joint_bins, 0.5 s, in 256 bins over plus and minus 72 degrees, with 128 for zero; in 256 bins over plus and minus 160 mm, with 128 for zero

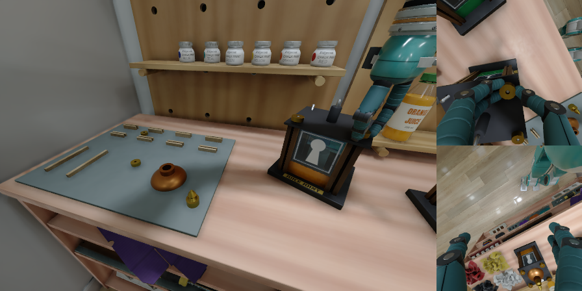R joints 109 108 -72 133 122 -98 -39, 270 -327 386, 0 0 -100, 0 100 0, 126, tips 0 -75 146, 12 74 147, -12 74 147. L joints 89 31 -70 67 -96 89 -137, 553 62 182, 1 1 -100, -98 19 -1, 17, tips 0 17 145, 12 -16 146, -12 -19 146. Torso joints 481. Base. Head 45 32. Camera 172 63 317, 60 60 -53, 71 -71 0

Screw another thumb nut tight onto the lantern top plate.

128 128 128 128 128 128 128 255 128 128 128 128 128 128 128 128 128 129 129 127 129 129 127 82 48 128 144 133 128 116 131 128 115 132 128 128 128 128 128 128
